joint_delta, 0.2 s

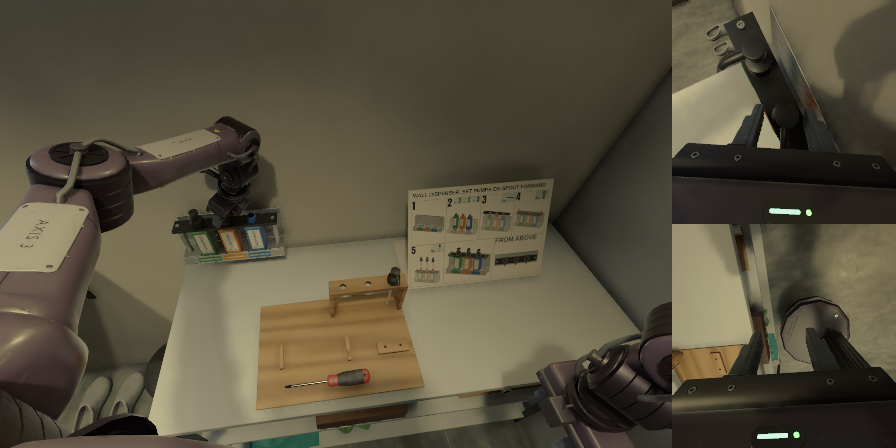R joints 94 72 -114 131 -74 -15 35, 325 -277 231, 2 -4 -100, -92 -38 0, 50. L joints 84 38 -107 50 -75 -18 7, 601 472 220, 5 47 -88, 99 -12 -1, 46. Torso joints 919. Base. Head 16 47. Camera 133 23 809, 65 19 -73, 28 -96 0

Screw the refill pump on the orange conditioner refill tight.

R500499500499500501499500 L499501500502504498503481 B500500500
